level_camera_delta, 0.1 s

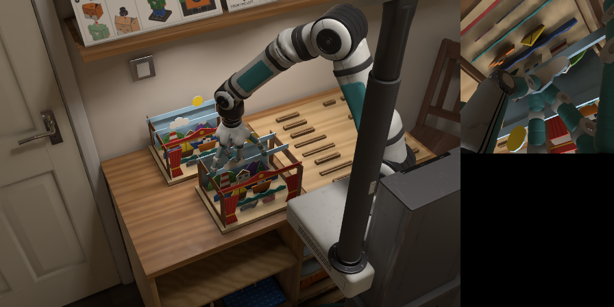R -19 1011 1138, 3 100 6, -44 -4 90, 1, tips 0 -8 145, 93 -31 144, 6 6 147, -6 6 146, -89 -29 145. Base. Camera 1213, -2 66 75, 100 3 0

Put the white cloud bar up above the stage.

R501502501499500503499t500505497i501500500m493493495r508492493l500500500 B500500500
